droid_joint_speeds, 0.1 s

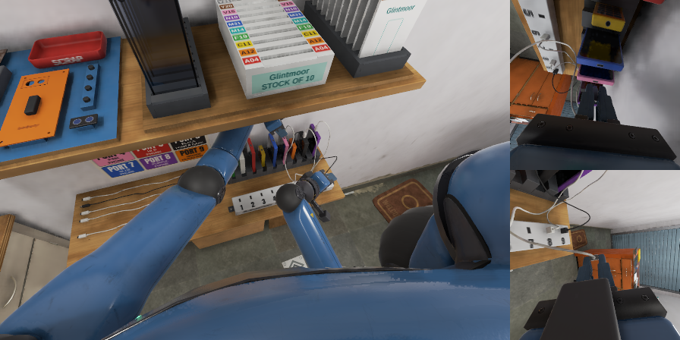R joints -11 -20 129 -58 -92 -15, 368 -351 194, 31 -80 -51, 9 -51 86, 15. L joints -36 54 42 24 -78 -55, 595 -266 205, 1 -49 -87, 100 1 0, 11. Torso joints 819. Base. Camera 96 -20 839, 50 -14 -86, -27 -96 0

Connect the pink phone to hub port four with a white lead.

[0.02, 0.00, 0.00, 0.01, 0.01, 0.00, 1.00, 0.00, 0.01, -0.03, 0.00, 0.01, 0.00, 1.00, 0.000, 0.000, 0.000, 0.00]
